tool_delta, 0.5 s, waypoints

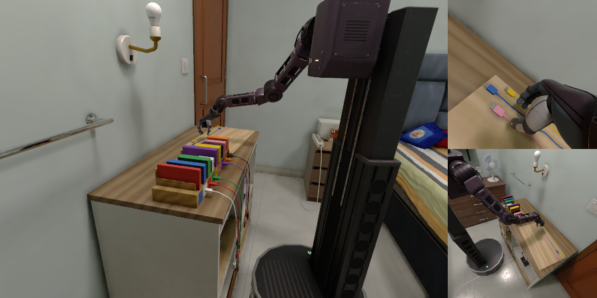R -97 365 1254, -1 100 -2, -93 0 36, 26, tips 13 20 104, 20 58 105, 5 59 105, -8 34 56, -18 33 50. Base. Camera 1214, 1 34 94, 100 -3 0

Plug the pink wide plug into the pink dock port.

R520500541502503500495t500502500i500499500m501498500r499500500l500499500 B500500500
